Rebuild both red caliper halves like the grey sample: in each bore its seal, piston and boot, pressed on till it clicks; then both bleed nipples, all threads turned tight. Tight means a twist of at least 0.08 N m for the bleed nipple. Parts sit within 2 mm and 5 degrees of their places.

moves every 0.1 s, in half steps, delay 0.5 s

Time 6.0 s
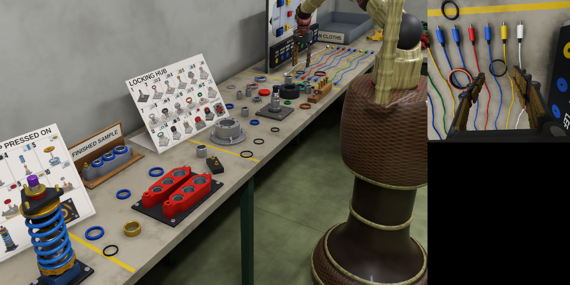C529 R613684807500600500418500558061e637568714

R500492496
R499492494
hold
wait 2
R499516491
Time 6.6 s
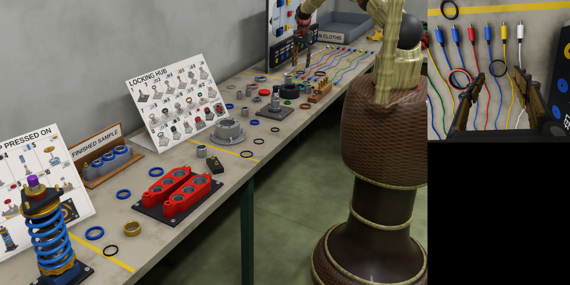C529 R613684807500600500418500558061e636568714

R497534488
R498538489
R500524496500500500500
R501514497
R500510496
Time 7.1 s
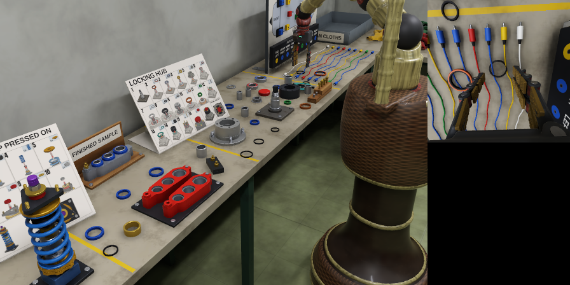C529 R612684806500600500418500558061e636568714

hold
hold
hold
R500498496500500500460
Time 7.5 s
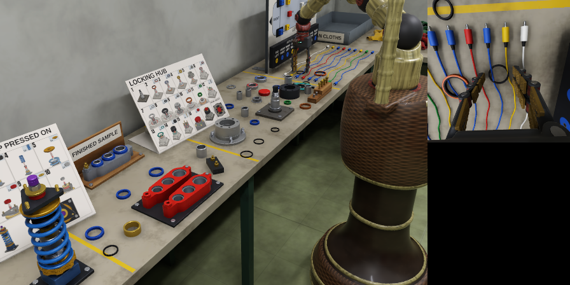C529 R612692805500600500418500558061e636573715

R500498496499500498460
R500498496499500498490
R500500496500500500460
R501500494498500501460
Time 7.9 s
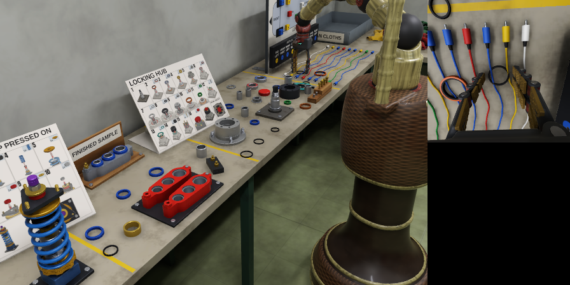C529 R612693805500600500418500558061e636573715

R503500493498500501465
R503500493
hold
hold
hold
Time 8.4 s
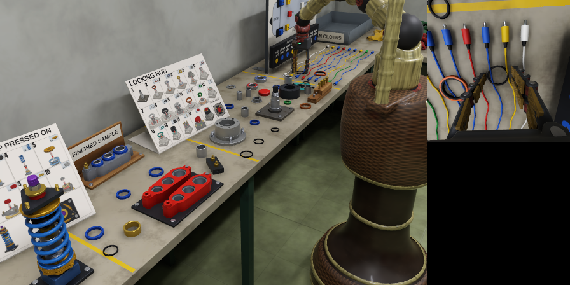C529 R612693805500600501418500558051e636573715

hold
hold
hold
hold
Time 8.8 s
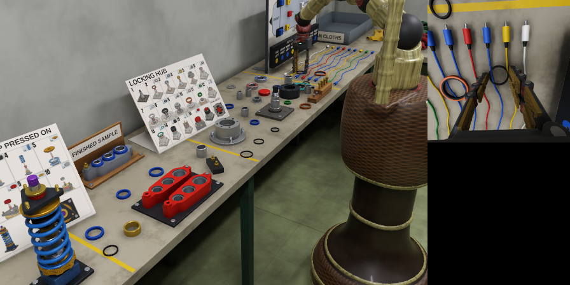C529 R612693805499600500418499558039e636573715

R501494494499502498496
R501482494
R501462497500500500500
R499440498
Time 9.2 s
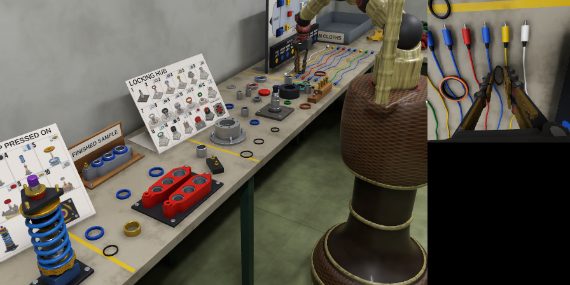C529 R612693805499600500418499558021e636573715

R501446497
R501470497
hold
hold
hold
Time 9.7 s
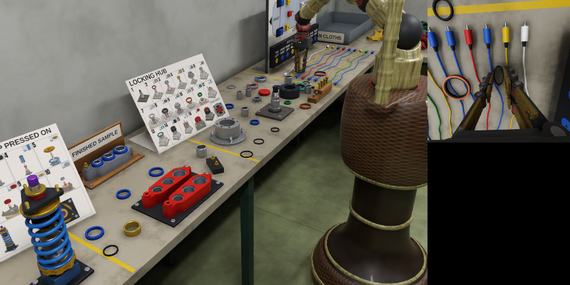C529 R612688805500600500419500558021e636568714

R500460496
R500430496
R501424497
R501450494
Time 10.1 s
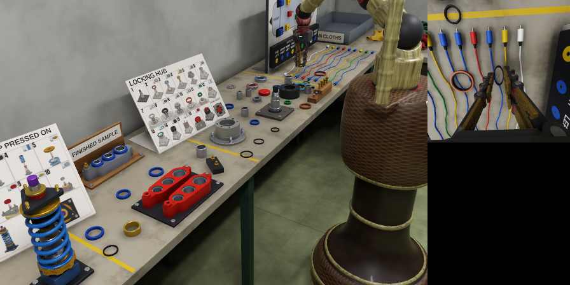C529 R612683805500600500419500558021e636567714

R501476497
hold
hold
hold
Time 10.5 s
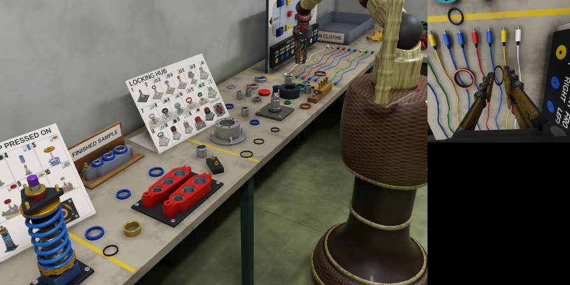C529 R612674805500600500419500558021e637560711

hold
hold
B499503500
B497513500
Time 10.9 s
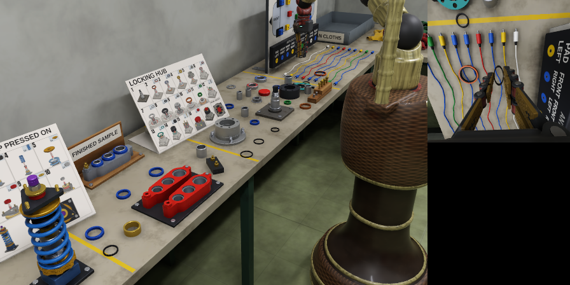C529 R612671805500600499419500558021e637559711

B493526500
B489539500
B486549500
B485555500
